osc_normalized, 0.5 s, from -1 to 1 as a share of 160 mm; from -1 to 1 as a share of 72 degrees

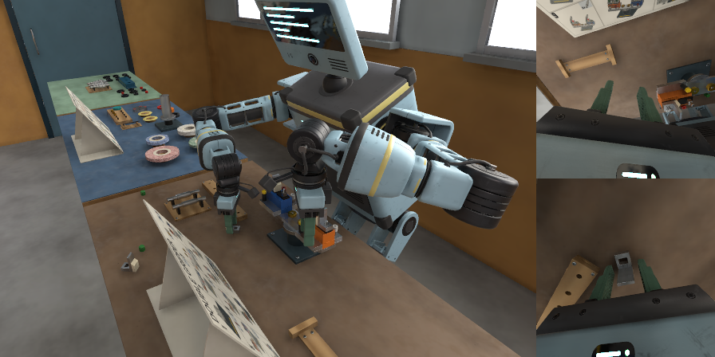R 439 -72 23, 1 0 -100, 63 78 1, 43. L 433 319 229, 1 1 -100, -47 -88 -1, 43. Base. Camera 820 838 701, -44 -77 -47, -86 51 -3

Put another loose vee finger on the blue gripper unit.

[0.000, 0.000, 0.000, 0.000, 0.000, 0.000, 0.99, 0.000, 0.000, 0.000, 0.000, 0.000, 0.000, 0.23, 0.000, 0.000, 0.000]
